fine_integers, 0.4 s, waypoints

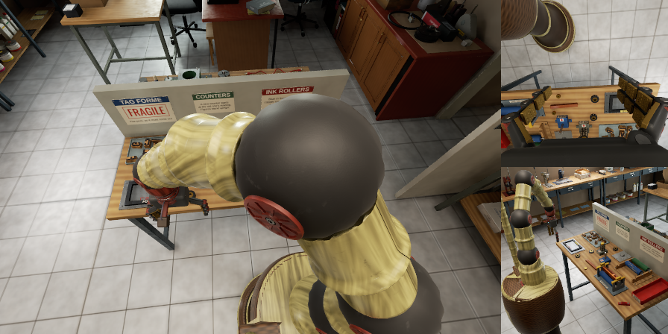R 322 378 294, 0 0 -100, 0 100 0, 132. Base. Camera 42 184 1001, 53 -5 -84, -9 -100 0
32203,37780,29362,-4,-31408,-6,13195,0,0,0

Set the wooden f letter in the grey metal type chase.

32313,38101,29234,-1,-31406,17,13199,1261,5789,-479
